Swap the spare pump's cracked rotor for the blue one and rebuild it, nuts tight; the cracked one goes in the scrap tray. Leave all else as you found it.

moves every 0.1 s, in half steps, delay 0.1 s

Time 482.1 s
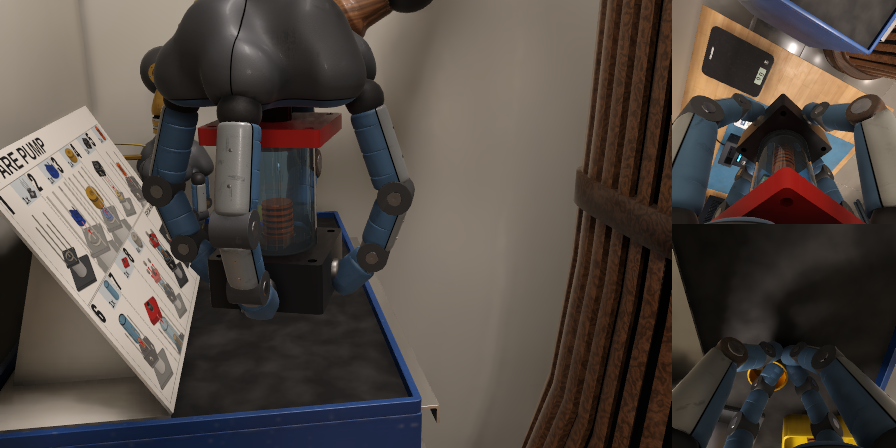C518 R427593517500600500560500580011t500485679i507500678m501516678r486501679e526487517 L488541349500600500518500598065t500541679i542500678m499457678r457501678e589459322

Ri498500499m499495498r505499498
hold
hold
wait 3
R503480505
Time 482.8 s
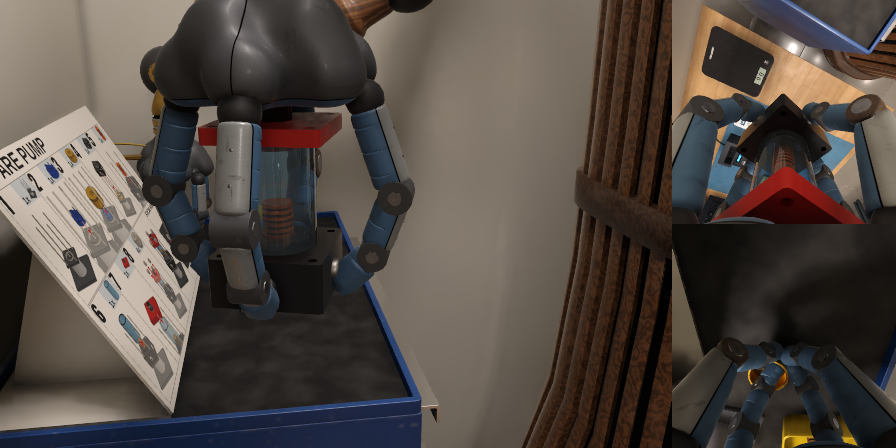C518 R427593517500600500560500580011t500485679i508500678m501516679r486501679e526487517 L488541349500600500518500598065t500541679i542500678m499457678r457501678e589459322

R501464504499498502500
R495458505497486510500
R490462506495472517500i497500498m498494497r507499496
R485468508495458526500
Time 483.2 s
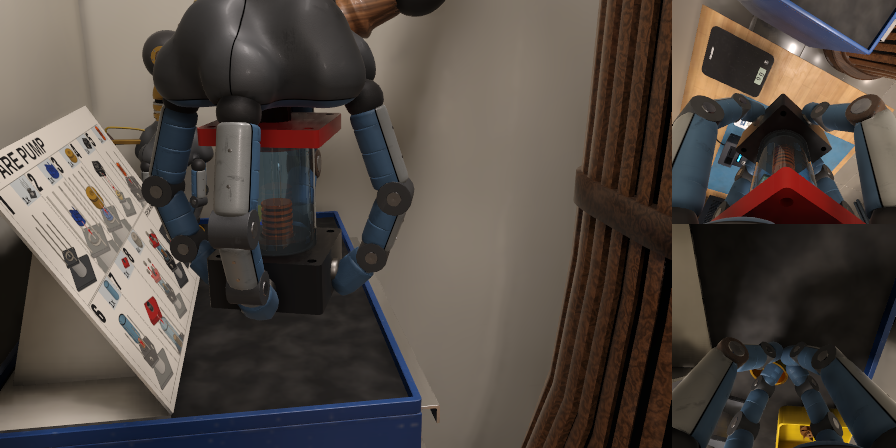C518 R426585517495600499554504584011t500485679i508500678m501515679r485501679e530489517 L488541349500600500518500598065t500541679i542500678m499457678r457501678e589459322

R477474510497448534500i496500497m498493496r508499495 Lt499474488i466503484m501534484r535501483
R477480510500448539500t500504498i495500497m498492496r509499495
R479486509502452540500
R481490507501460542500m498493497
